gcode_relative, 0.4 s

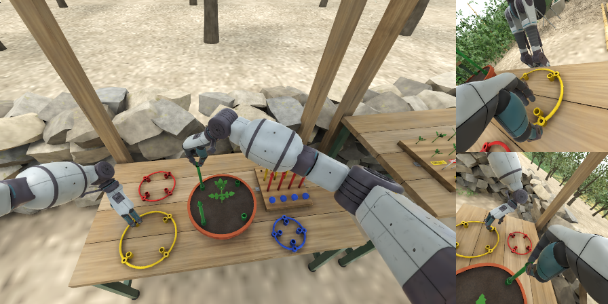R 648 161 312, -1 0 -100, 33 94 0, 0, tips 22 47 153, 25 71 155, 9 56 79. L 501 484 66, 0 0 -100, 57 82 0, 61, tips 22 -18 153, 34 -98 154, 9 -99 154. Head 3 46. Camera 136 4 909, 70 4 -72, 5 -100 0

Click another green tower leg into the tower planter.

T1 G91 G1 X-0.6 Y-1.1 Z-3.5 A0.0 B0.0 C0.0 S0.3
T2 G91 G1 X0.0 Y0.0 Z0.0 A0.0 B0.0 C0.0 S61.1
